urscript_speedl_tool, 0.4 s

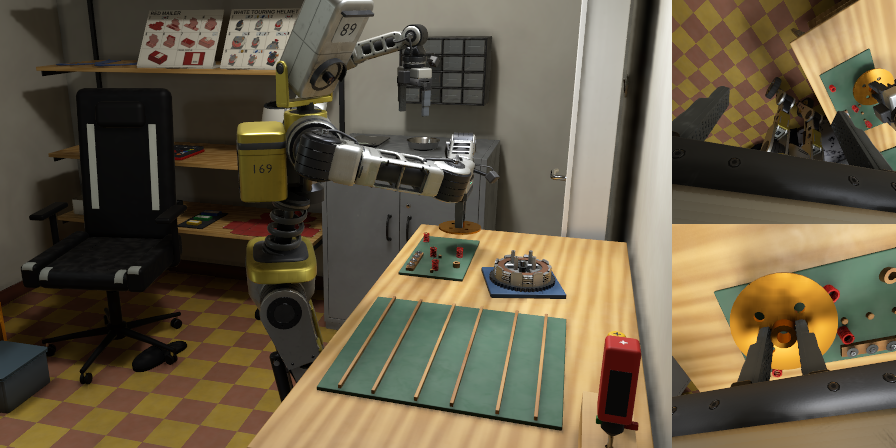R 324 553 1760, 0 100 0, -32 0 -95, 25. L 221 289 2011, 0 100 0, 46 0 -89, 110. Base. Camera 640, 0 30 95, 100 1 0

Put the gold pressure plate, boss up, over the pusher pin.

speedl(in_tool([0.145, 0.153, -0.055, -0.01, -0.01, -0.20]), a=5) # right
rq_move(226) # right
speedl(in_tool([0.000, 0.000, 0.000, 0.00, 0.00, 0.00]), a=5) # left
rq_move(0) # left
set_base([0.000, 0.000, 0.000])
